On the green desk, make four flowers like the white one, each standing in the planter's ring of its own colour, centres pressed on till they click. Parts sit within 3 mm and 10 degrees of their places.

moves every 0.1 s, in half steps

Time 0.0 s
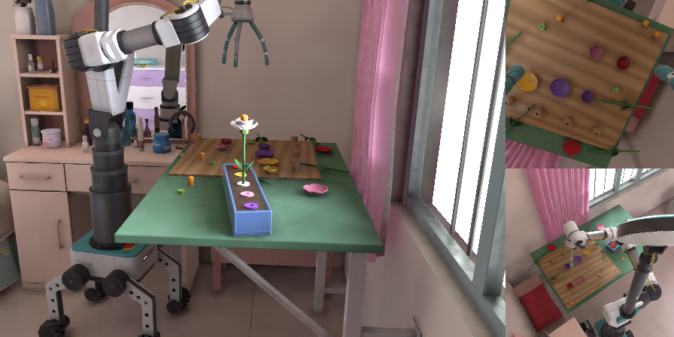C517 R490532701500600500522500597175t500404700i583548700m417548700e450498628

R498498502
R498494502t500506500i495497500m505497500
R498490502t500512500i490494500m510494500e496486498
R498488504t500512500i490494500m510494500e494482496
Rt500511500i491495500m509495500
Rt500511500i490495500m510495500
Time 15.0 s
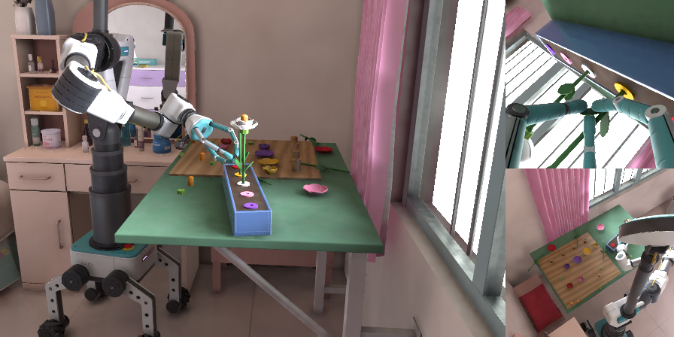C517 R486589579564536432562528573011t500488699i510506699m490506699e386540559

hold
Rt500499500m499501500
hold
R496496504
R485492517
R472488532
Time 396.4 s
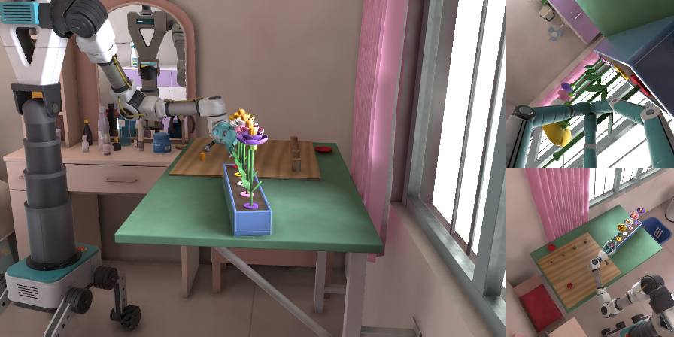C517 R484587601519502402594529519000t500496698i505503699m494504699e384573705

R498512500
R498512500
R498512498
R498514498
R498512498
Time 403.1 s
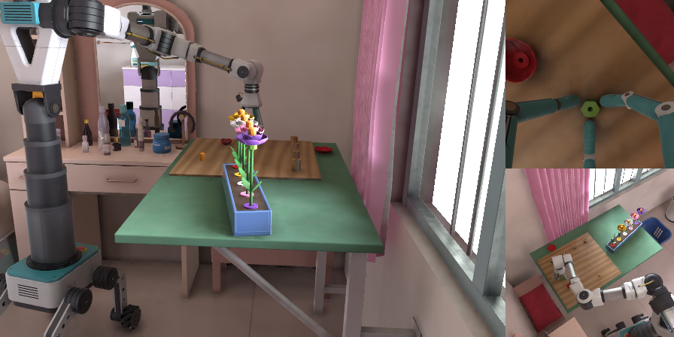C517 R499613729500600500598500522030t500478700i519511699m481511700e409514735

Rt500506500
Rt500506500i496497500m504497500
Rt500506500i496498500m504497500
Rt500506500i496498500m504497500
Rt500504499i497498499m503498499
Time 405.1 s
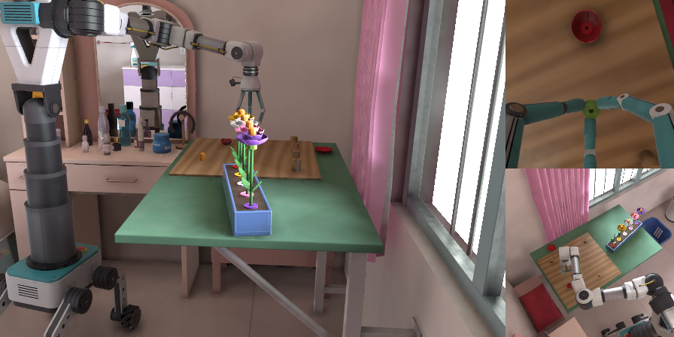C517 R498594712501600501581499558016t500487699i513508699m488508699e408506737

R484422359498404500500i485491494m514493495
R484426359498402500500
R483430357498400500500
R483432355498400500500
R483434355498398500500
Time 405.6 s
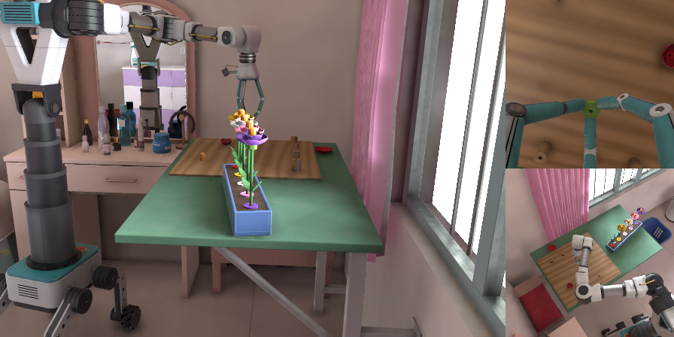C517 R495581688501600500536499593016t500487699i513508699m488508699e414502734

R483436355498398502500
R485436355498398500500
R483438355498400502500
R483440353498400500500
R483442355498398500500
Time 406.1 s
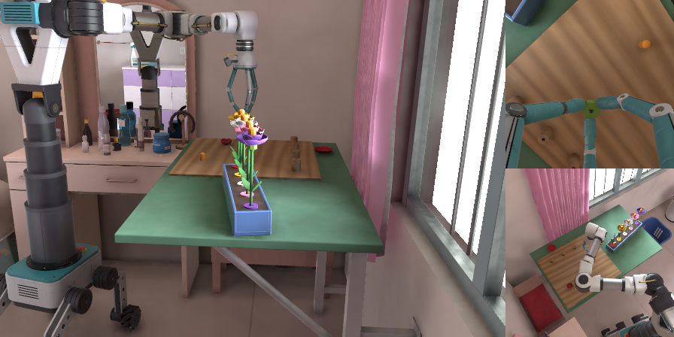C517 R492569657501600500464500593016t500487699i513508699m488508699e426498726

R483444353498398500500
R485446353500398500500
R483448353498398500500
R483450353498398500500
R483452353498398500500
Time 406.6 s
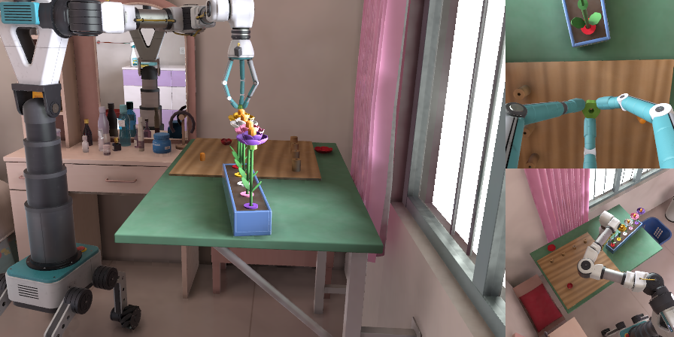C517 R490559629501600500414501551016t500487699i513508699m488508699e440493711

R483456355498400500500
R484464365498408500500
R485474383498418500500e549492408
R487486411498436500500e537498425
R489498437498454500500e526504444
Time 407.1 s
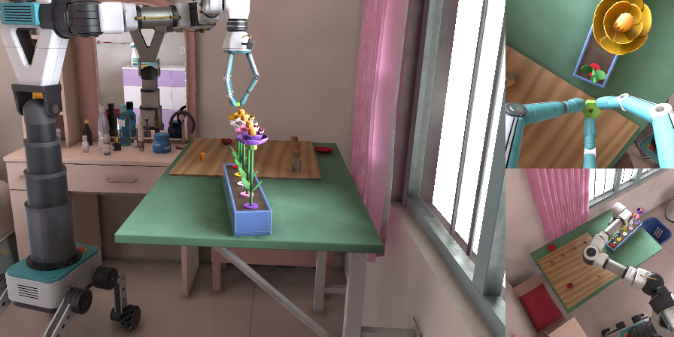C517 R488554606501600500400501498016t500487699i513508699m488508699e451490693

R493500460498472500500e517504461
hold
hold
hold
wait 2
R498498498
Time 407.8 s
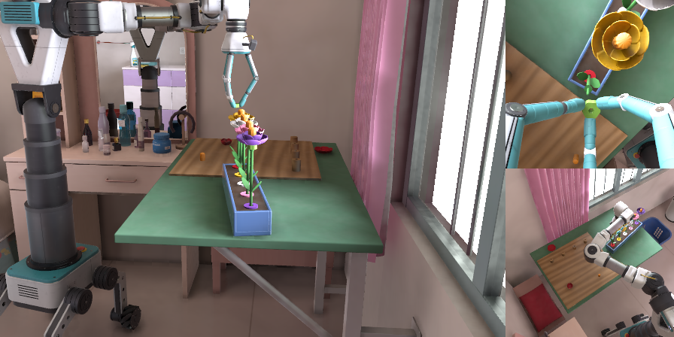C517 R487554602500600499401500489016t500487699i513508699m488508699e452490689

R502500496t500508498i485492494m514494495
R506500494
R509500491502500500500
R509500489
R509502489
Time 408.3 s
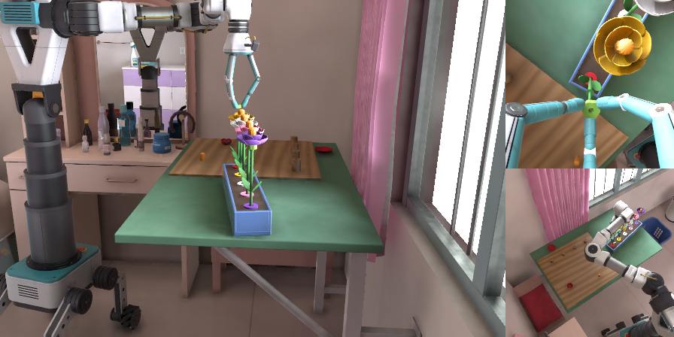C517 R489555601500600499401500489016t500487699i513508699m488508699e453490688

R507504491
R505506492
R504508494
R500510496
R498512498
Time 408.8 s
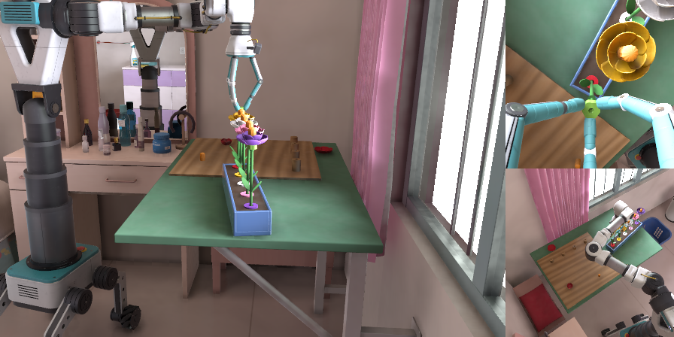C517 R490557600500600500401500489016t500487699i513508699m488508699e454490686

R496512498
R496512498
R496514498
R498514500
R498512500
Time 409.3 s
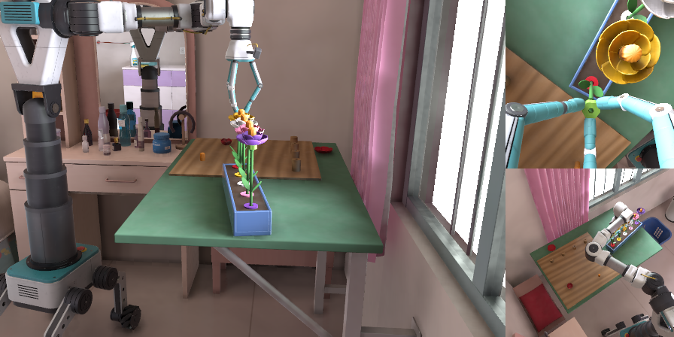C517 R490560600500600500401500489016t500487699i513508699m488508699e454491686

R498512500
R498512498
R496514498
R496512498
R496512498
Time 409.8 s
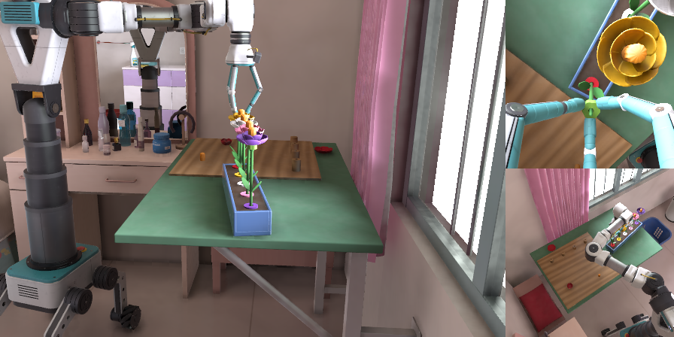C517 R490563600500600500401500489016t500487699i513508699m488508699e454491686

R498512498
R498512498
R498514498
R496510500
R496506500
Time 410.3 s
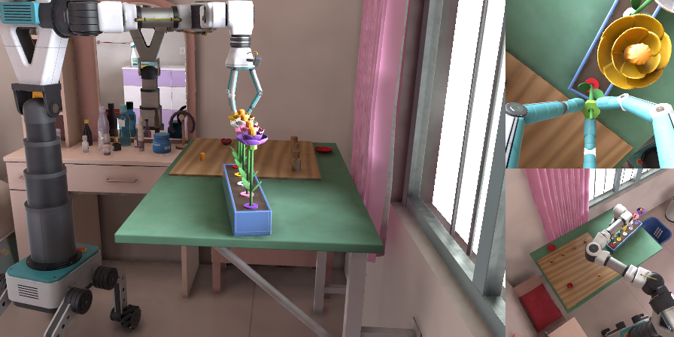C517 R490565600501600499401501489016t500487699i513508699m488507699e454492686

R498496500
R498496498
hold
hold
hold
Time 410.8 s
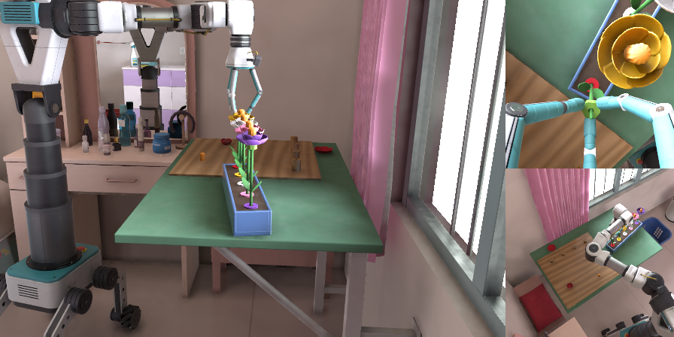C517 R490565600500600500401500489016t500487699i513508699m488507699e454492686

hold
R498498500500498500500t500505499i491496497m508497498
R496498500500496500500t500501500i499500500m501500500
Rt500499500i501500500m499500500
R496498498t500498500i501501500m499501500
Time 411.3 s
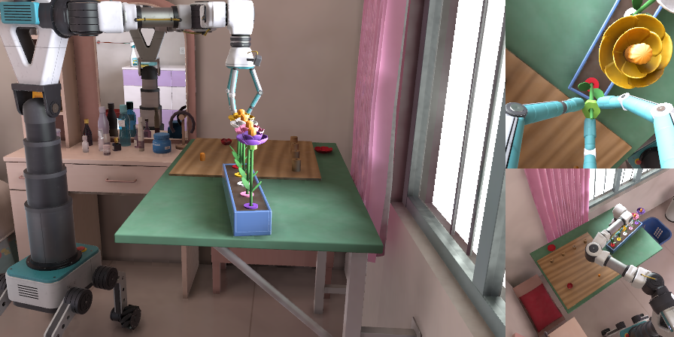C517 R490564601500600500401500488019t500485700i515509699m486508699e454491687

Rt500498500i502501500m498501500
Rt500497500i502501500
Ri502501500m498501500
Rt500497500i501500500
R498494498t500498500m498501500
R498476498
R498456500
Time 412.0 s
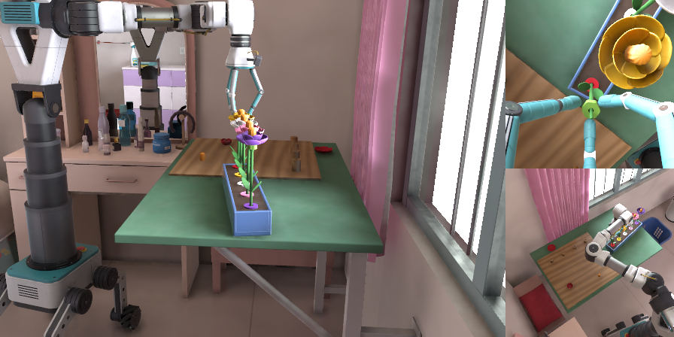C517 R490564600500600500401500487026t500481700i517509699m483510699e454491686

R502436506500496498500
R509426519502490498500
R530436548506476494500
R552456578509460489500
R570486607511446485500e485486539
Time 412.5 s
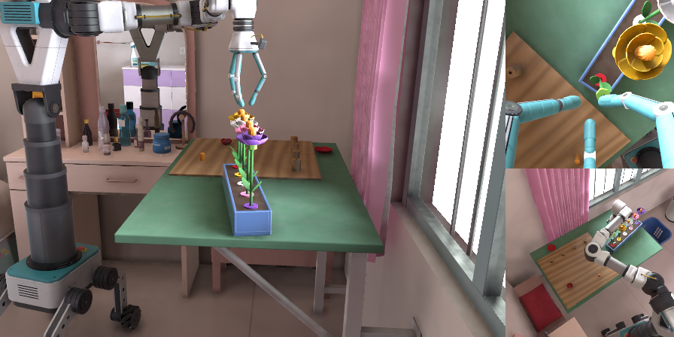C517 R495553606503600502403503478026t500481700i517509699m483510699e452488689

R581508624513436481500t500502500i498499500m502498500e481492544
R586528632510432477500t500505499i495497499m505497499
R588540632510430475500t500502500i498499500m502499500
R588548632508430473500
R588554632508430473500
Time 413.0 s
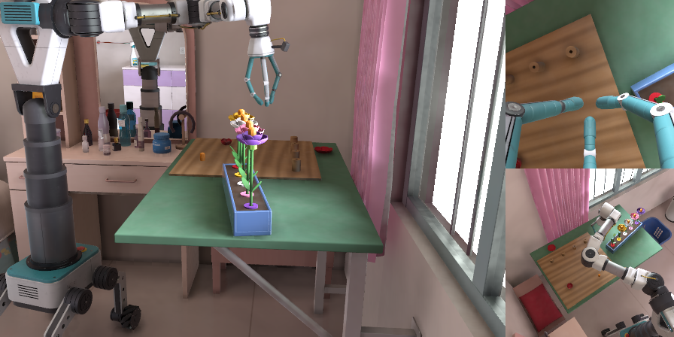C517 R512558631513598512423518439020t500483699i514508699m486508699e448487699

R588558630506432471500
R586562630504434470500
R586566628504436468500
R586568628502436468500
R586572626499438466500e500554504
